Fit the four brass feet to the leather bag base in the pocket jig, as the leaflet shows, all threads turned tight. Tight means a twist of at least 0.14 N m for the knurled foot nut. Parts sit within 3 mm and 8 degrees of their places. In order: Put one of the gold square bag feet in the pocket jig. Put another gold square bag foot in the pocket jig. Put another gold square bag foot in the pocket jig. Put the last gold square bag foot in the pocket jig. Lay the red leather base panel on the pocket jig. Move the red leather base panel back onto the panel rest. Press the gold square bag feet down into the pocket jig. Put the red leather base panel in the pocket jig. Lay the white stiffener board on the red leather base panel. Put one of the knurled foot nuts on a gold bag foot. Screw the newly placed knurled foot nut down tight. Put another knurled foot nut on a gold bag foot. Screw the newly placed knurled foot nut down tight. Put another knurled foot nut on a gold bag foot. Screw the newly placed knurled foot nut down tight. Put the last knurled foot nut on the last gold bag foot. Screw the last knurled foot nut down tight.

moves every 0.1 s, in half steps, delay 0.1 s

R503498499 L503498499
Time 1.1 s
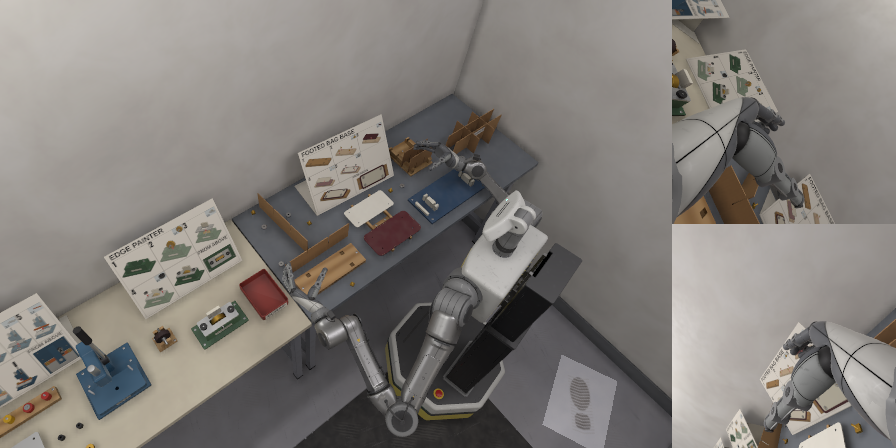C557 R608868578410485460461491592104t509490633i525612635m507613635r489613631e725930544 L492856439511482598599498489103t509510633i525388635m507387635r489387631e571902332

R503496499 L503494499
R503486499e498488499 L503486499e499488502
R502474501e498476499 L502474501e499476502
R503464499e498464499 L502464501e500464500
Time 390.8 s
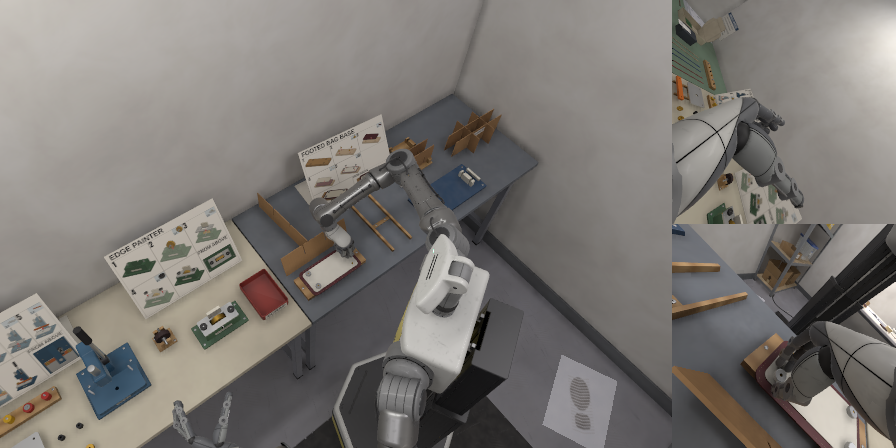C557 R525920495499600500582501442025t515530634i526571635m507571635r489543571e575826526 L432810321481482597598498519103t509510633i525388635m507387635r489387631e540855242

hold
Rm500499500
Rt501504500i500497500m500496500
Rt501505500i500496500m500495500
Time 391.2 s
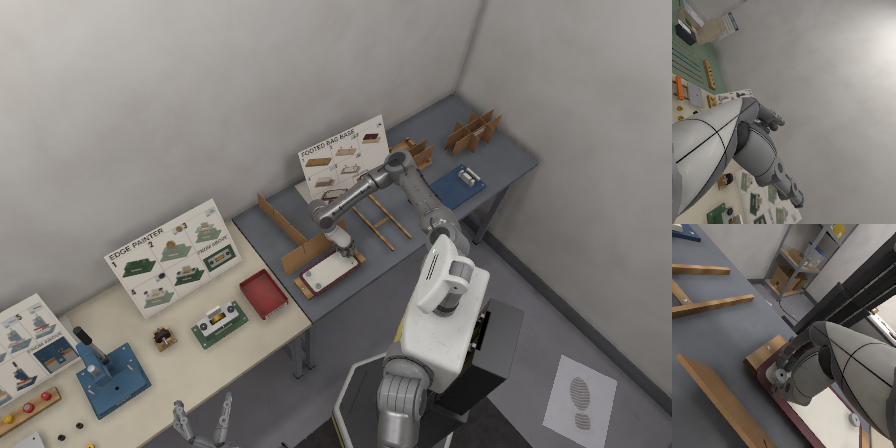C557 R525920495499600500584501445025t515530634i526571635m507571635r489543571e574826526 L433809321481483597598498519103t509510633i525388635m507387635r489387631e540855242

Ri500496500m500495500
Rt501504500i500496500m500495500
Rt500499500i500496500m500497500
Ri500496500m500500499
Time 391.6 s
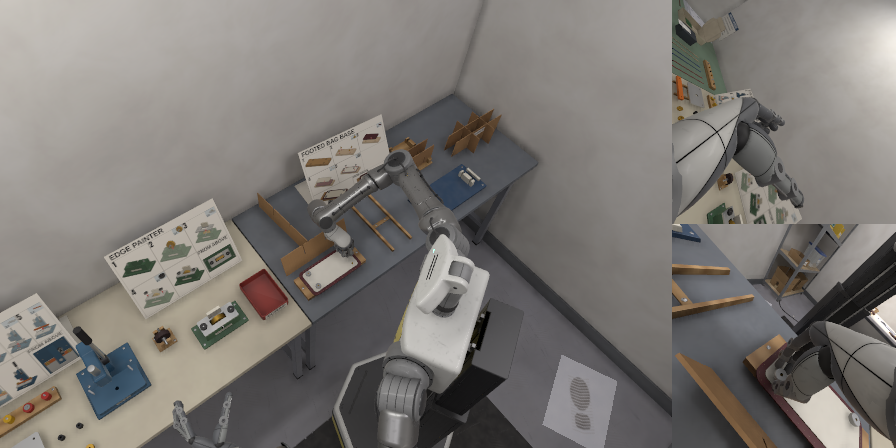C557 R525920495499600500584501445016t516534634i526566635m507566636r489543571e573826526 L433810321481482597598498519103t509510633i525388635m507387635r489387631e540855242

Rt500502500i499500500m500498499
Rt501507498i499499499m500496498r500500499
Rt501510498i499497499m500494499r500500497
Rt501509498m500495498
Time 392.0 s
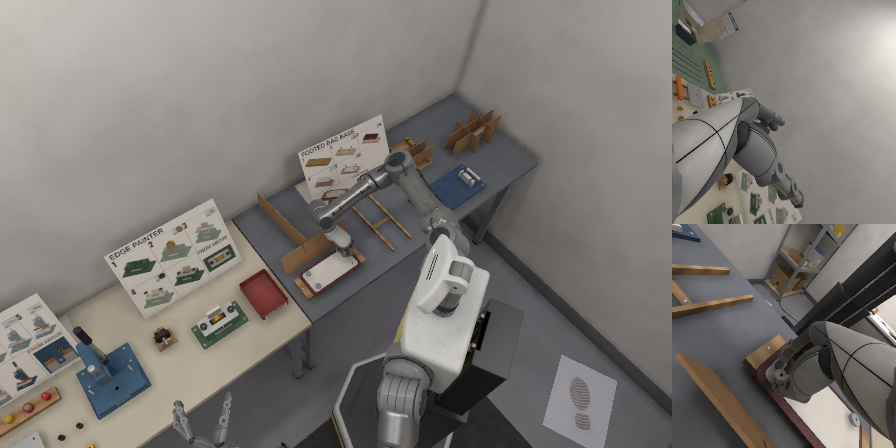C557 R525920495499600500584501445015t516534634i526565635m507565635r489543571e573826526 L433810321481483597598498519103t509510633i525388635m507387635r489387631e540855242

R504498499500532500500t500508498i499496499m500495498r500500497e511492506
R504498499500576500500t500507498m500495498r500500497
R504498501497602501500t500509498m500495498r500500497
R504500501497610501500t500510497i499496498m500494498r500500497
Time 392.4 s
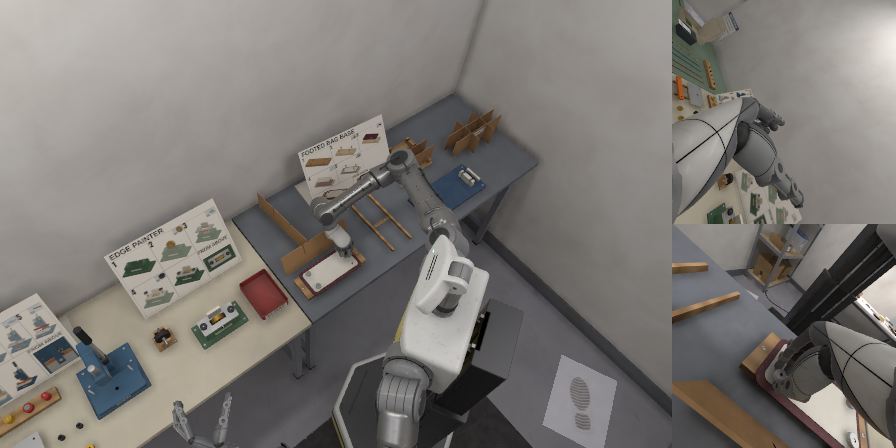C557 R525920495500600501567501426014t516535634i525565635m507565635r489544567e577825527 L432810321481482597598498519103t509510633i525388635m507387635r489387631e540856242

R504498501497612501500t501511497i499495499r500501497e581474518
R502498501499612502500t500511497i499495499r500501497
R502498501499610502500t500511497r500501497
R504500501499608502500t500511497m499494497
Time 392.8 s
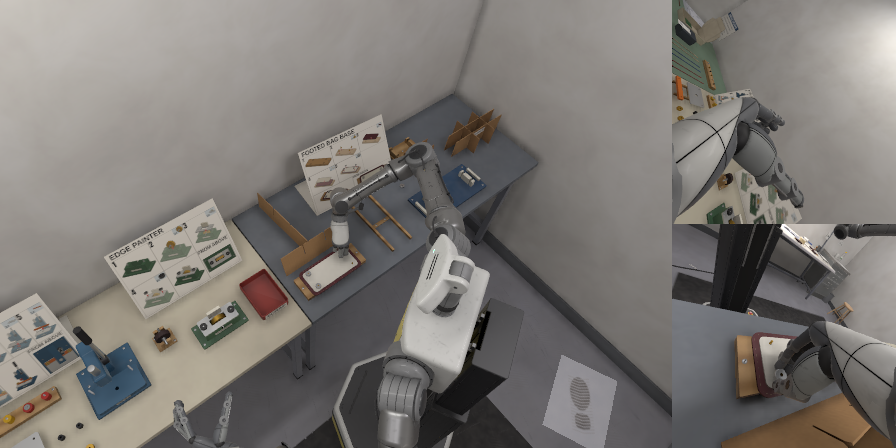C557 R525920495501600501492501400013t516535634i525564635m507564636r489544563e594820530 L433809321481483597598498519103t509510633i525388635m507387635r489387631e540855242

R503500503499596504500t500511497r500501498
R504500501499576504500t500511497
R503500499499564504500t500510497r499502499e559518495
R501498496499560504500t500510497i499494498
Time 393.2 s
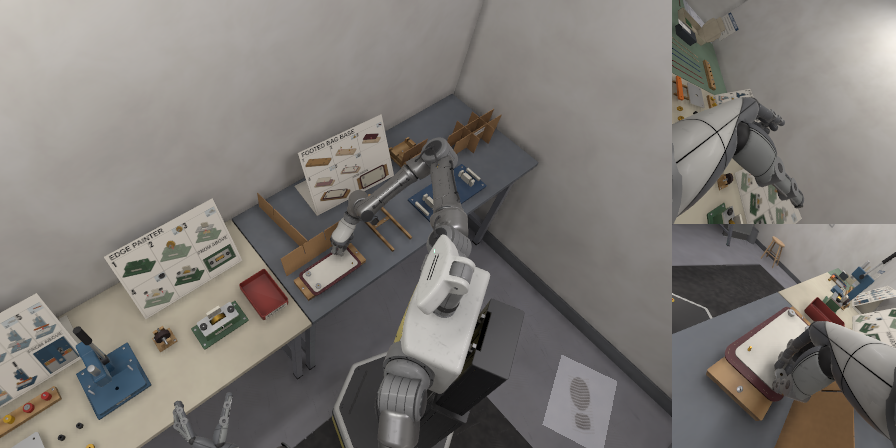C557 R525920495501600501431501427013t516536634i525565636m506564635r489545561e606815531 L433809321481482597598498519103t509510633i525388635m507387635r489387631e540855242

R501498496499566504500t500510497
R501500496501572504500t500511497i499495498
R503500499501580503500t500511496m500495498
R503500499501592503500t500512496
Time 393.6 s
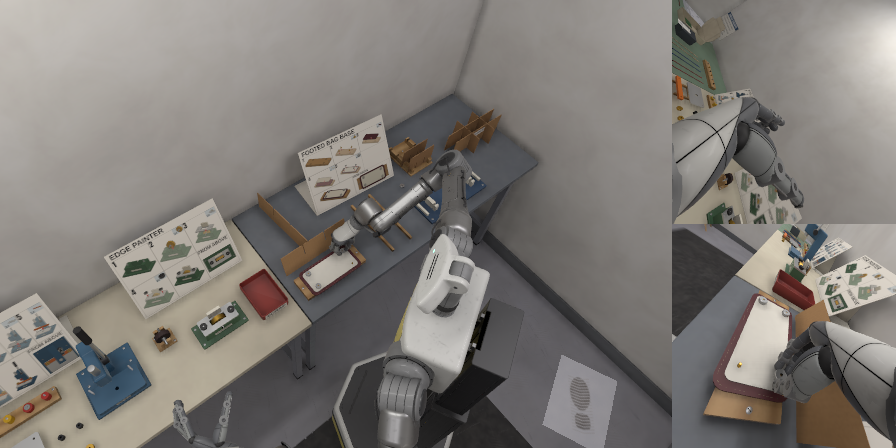C557 R525920494501600500406501467013t516535634i525564635m506564635r488547560e623829526 L433809321481483597598498519103t509510633i525388635m507387635r489387631e540855242

R500500500501604503500t499511497
R500498500503612503500t499511497
R502498501504612501500t499511497
R502498501502612501500t499511497
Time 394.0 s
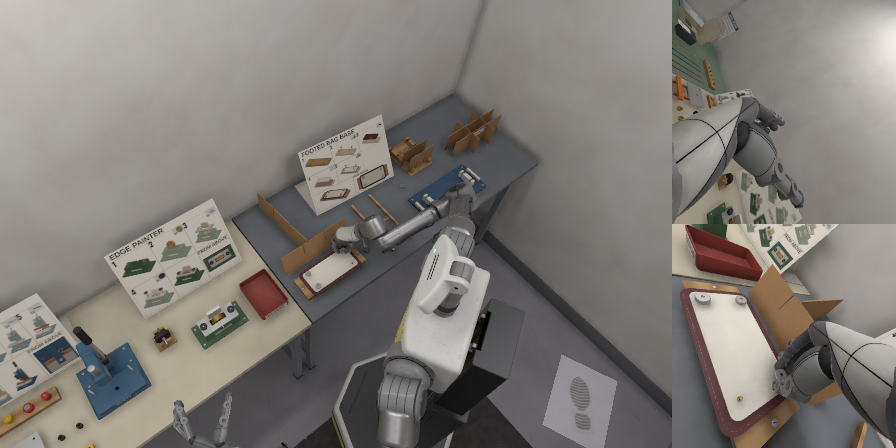C557 R525920495500600499404501528013t516535634i525564635m506564635r488547560e633857511 L433809321481483597598498519103t509510633i525388635m507387635r489387631e540856242

R500498500503612499500t499511497
R500498500503614499500t499511497e407612397
R501498498503606499500t499511497
R501498498503568497500t499511497
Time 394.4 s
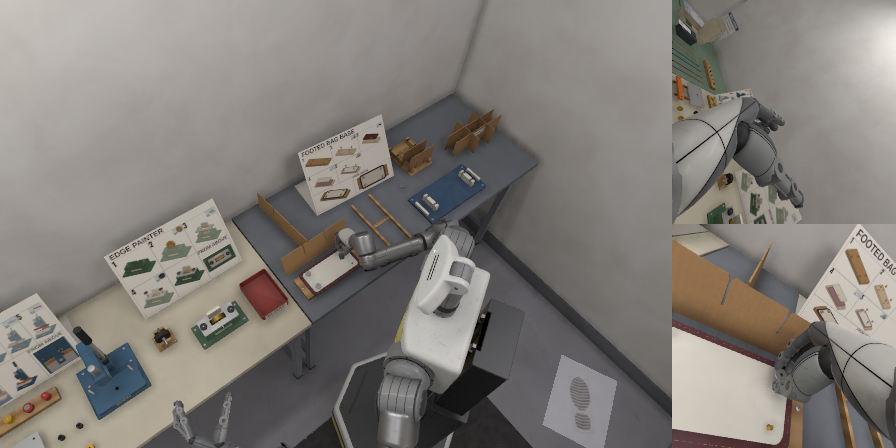C557 R525920495499600499464501593013t516535634i525564635m506564635r488547560e621884490 L433810321481483597598498519103t509510633i525388635m507387635r489387631e540856243

Rt499511497
Rt498511497
Rt498509498i500497499m500496499
Rt498507498m500497499
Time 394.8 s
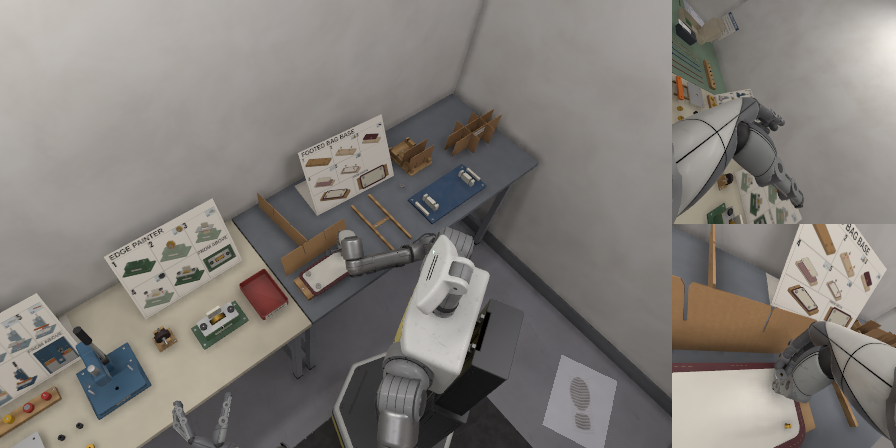C557 R525920495500600500493500600013t516535634i525564635m506564635r488547560e612891482 L432810321481482597598498519103t509510633i525388635m507387635r489387631e540856243

R502498501500502500500t498505498i500498499m500498499
R502498501500504500500t500502500i499499500m500499500
R502498501500496500500t500499500i499500500m500500499
R501498503500454500500i499501500e541466546
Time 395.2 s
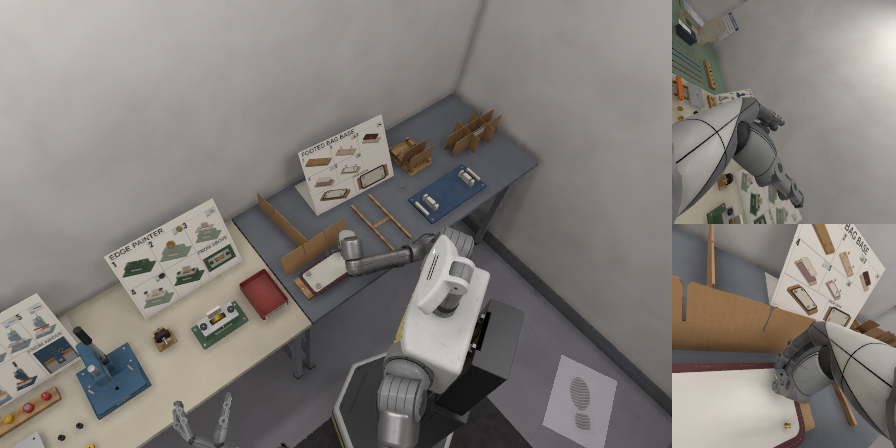C557 R525920495500600500494500600014t516534634i526565635m506564635r488547560e611891482 L433810321481482597598498519103t509510633i525388635m507387635r489387631e540856243

R501498503499412502500m500501500
R504498501499392502500t500500499i500501500e592400600
R504498499499388502500t500498499i500504500m500504500
R504498499497388501500t500497500
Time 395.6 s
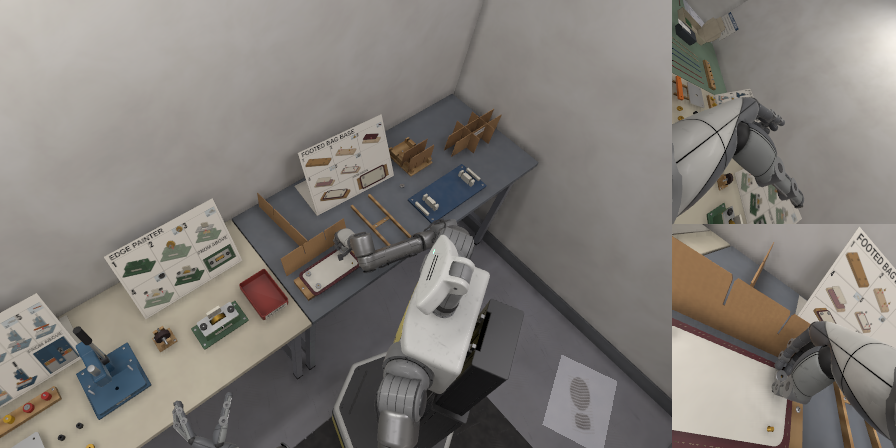C557 R525920495500600501445500584018t515532634i525566635m506566636r488547560e624879495 L433809321481482597598498519103t509510633i525388635m507387635r489387631e540855242

R504498499497388501500e538358596
R504498499497388501500t500499500i500502500m500503500r500498504
R504498501497390501500r501497507
R503496503495404502500t500501500r501497507
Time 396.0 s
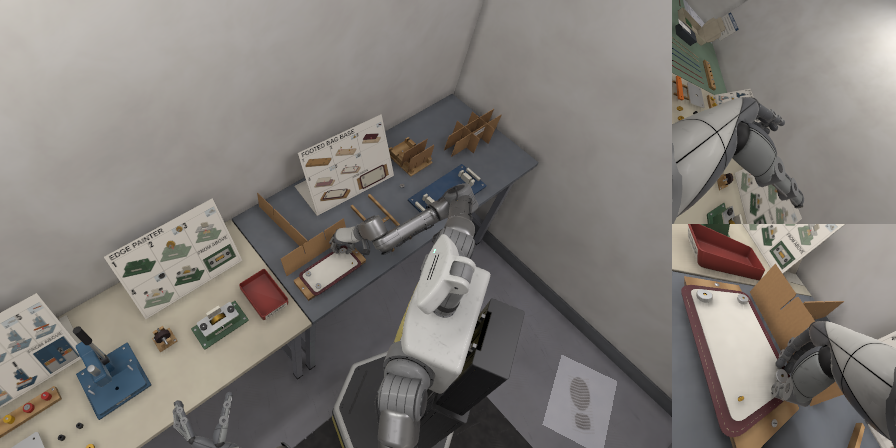C557 R525920494501600502401501517024t515529634i525570635m506570635r488546561e632851515 L433810321481482597598498519103t509510633i525388635m507387635r489387631e540856243

R503494503495416502500r500499506
R502494505496424501500e419388544
R502496505498430499500r500500503
R503496503498436499500
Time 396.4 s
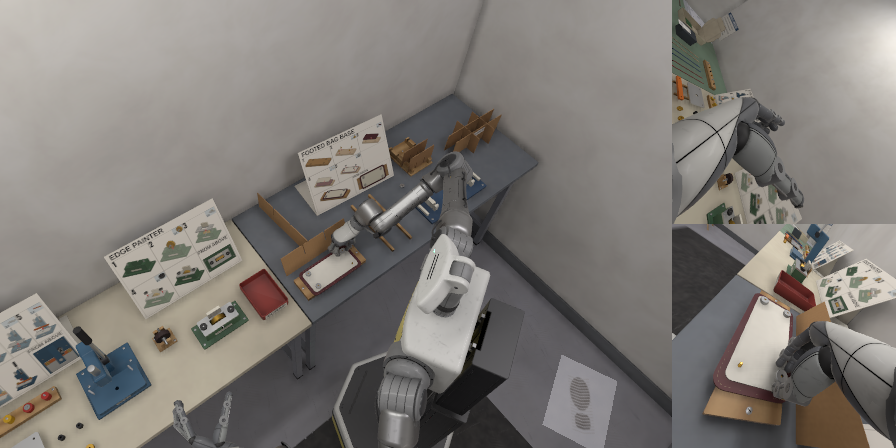C557 R525920494500600501409500459025t515530634i525570635m506571635r489544569e619825527 L433809321481483597598498519103t509510633i525388635m507387635r489387631e540856243

R503494503500436500500e428454511
R502496501501424498500e449508501
R502496494499406497500
R501496496497394497500
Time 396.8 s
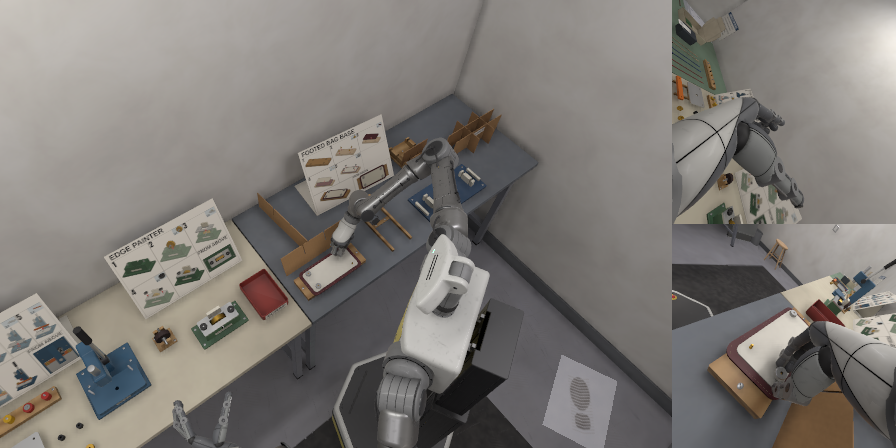C557 R526920495499600502438501422025t515530634i525570635m506571635r489544571e606816530 L432810321481482597598498519103t509510633i525388635m507387635r489387631e540856243

R499496497499390497500
R499498497499388497500
R501498498501386496500e405528481
R501498498501386496500
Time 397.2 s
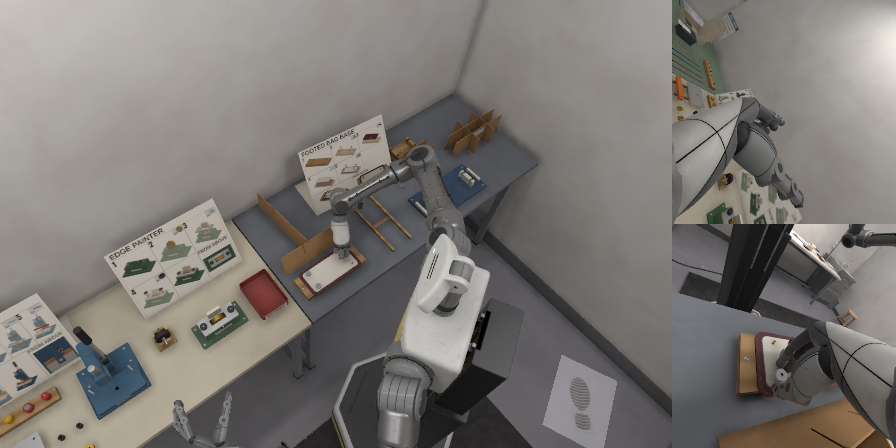C557 R526920495498600500510501400025t515530634i525571635m506571635r489544571e591825529 L433810321481483597598498519103t509510633i525388635m507387635r489387631e540855243

R500496500503388497500
R500498500503418499500
R500498500503460499500
hold
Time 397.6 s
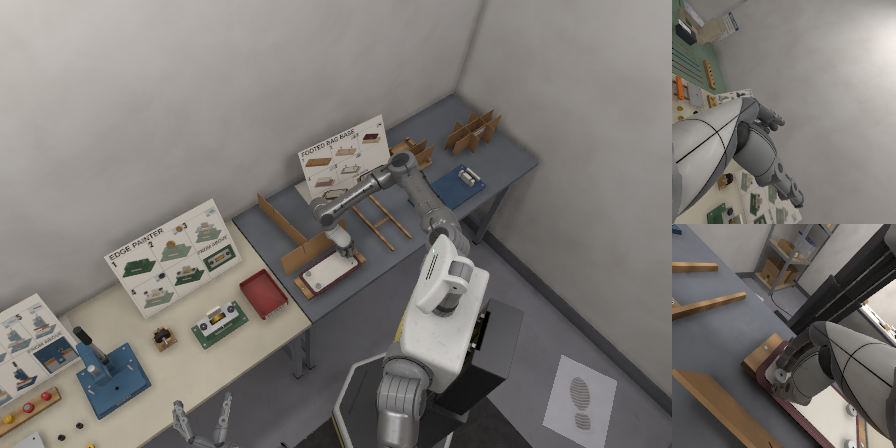C557 R525920495499600500578501438025t515530634i525571635m506571635r489544571e576828526 L432810321481483597598498519103t509510633i525388635m507387635r489387631e540855242

R504500499501498498500
hold
hold
R502498501
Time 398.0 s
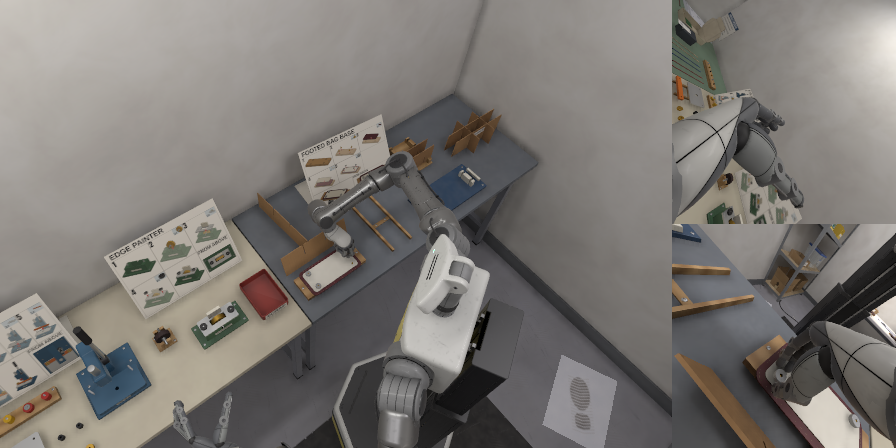C557 R525920495499600500584500445025t515530634i525571635m506571635r489544571e575828525 L433809321481483597598498519103t509510633i525388635m507387635r489387631e540855242

Rt500502500i500499500m501498500
Rt501505500i500496500m501495500
hold
Rt501504500i500496500m500495500
Rt500499500i500496500m500495500
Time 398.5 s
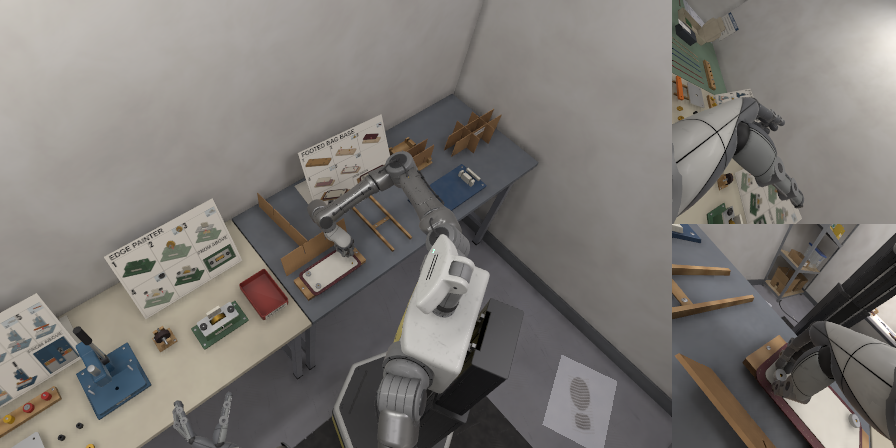C557 R525920495500600500584500445018t516533634i525567635m507567635r489544571e575828525 L433810321481482597598498519103t509510633i525388635m507387635r489387631e540855242

Ri500496500m499500500
Ri500495500
Rt501506499i500500499m500497499
Rt501510498i499498499m500494498r500500498
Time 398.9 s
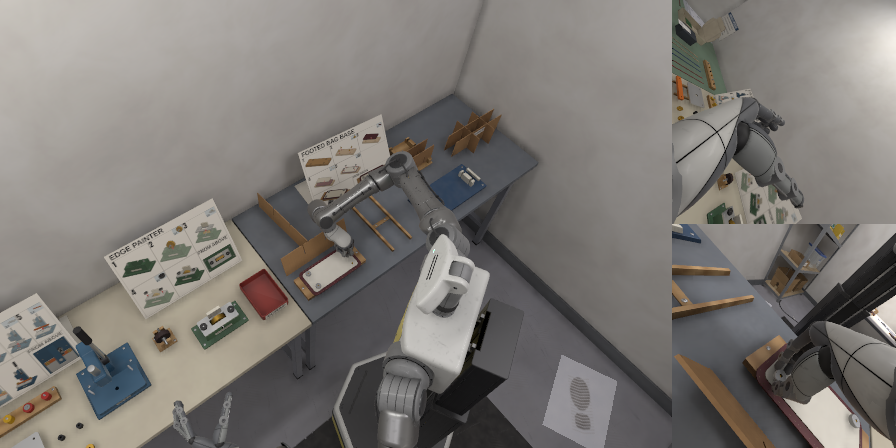C557 R526920495500600500584500445017t515532634i526564636m506566636r489544571e575828525 L433810321481482597598498519103t509510633i525388635m507387635r489387631e540855242

Rt501508499m500495499r500500497
R502498501500510500500t500507498i499497499m500496498r500500497e499492502
R503500499500550500500t500507498i500496499r500500497
R503500499499590502500t500508498r500500497
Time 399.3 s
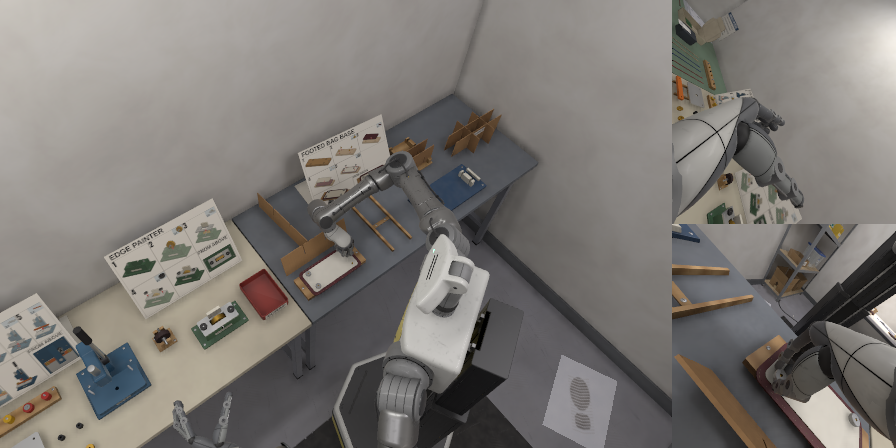C557 R525920495500600500582500443014t516534634i525565635m507565636r489544568e575828526 L432810321481482597598498519103t509510633i525388635m507387635r489387631e540855242

R504498501499608502500t500509498m500495499r500500497
R504498501497612501500t501510497m499495498r500501497e578478519
R502498501497612501500t501511497i499496498r500501497
R502500501499610502500t501511497r500501497
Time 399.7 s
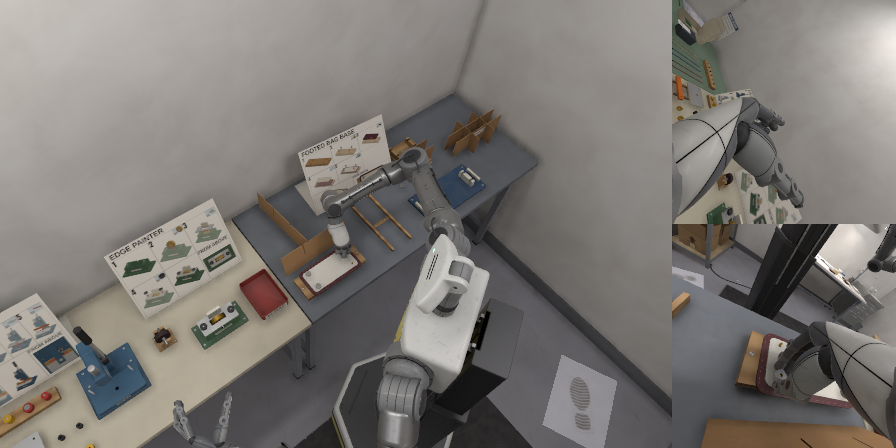C557 R525920495500600501534501406014t516535634i526564635m507565635r489544565e589825529 L433809321481483597598498519103t509510633i525388635m507387635r489387631e540855242

R502500501499608502500t500510497i499495498m500495498r500501497
R504500501499606504500t500510497
R504498501499592504500t500510497r500501499
R503498499499576504500t500510497r500501499e561504496
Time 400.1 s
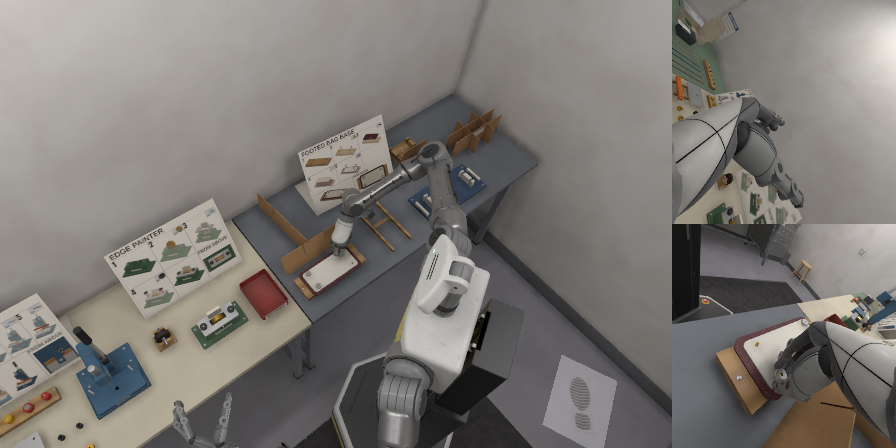C557 R525920495501600501457502410013t516536634i526564635m506564635r489545561e605819530 L433809321481482597598498519103t509510633i525388635m507387635r489387631e540855242

R501500496499568504500t500509498e575548486
R502498494499572504500t500509497
R501498496501580504500t500510497
R501500496501586504500t500511497e593632439
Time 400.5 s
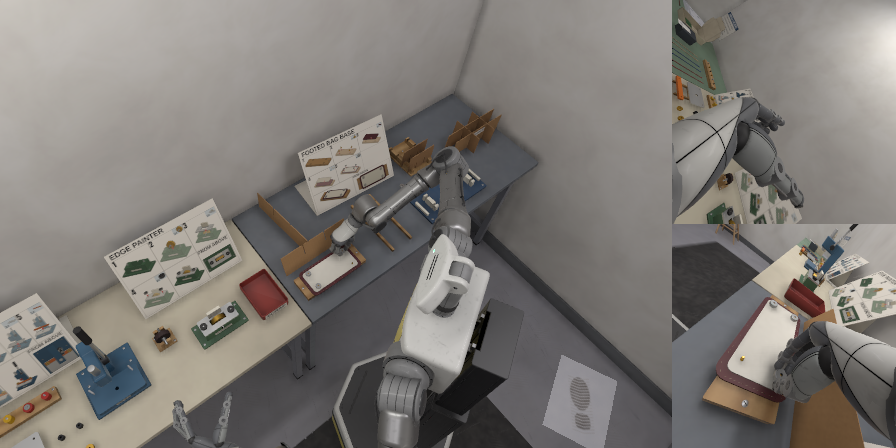C557 R525920495502600500415501447013t516535634i526564635m506564635r489546560e619826527 L432810321481483597598498519103t509510633i525388635m507387635r489387631e540855242

R501500498501598503500t500511497i499496499
R502498501503608503500t500511497e555668398
R501498503503612503500t500511497
R499498502504614501500t500511497
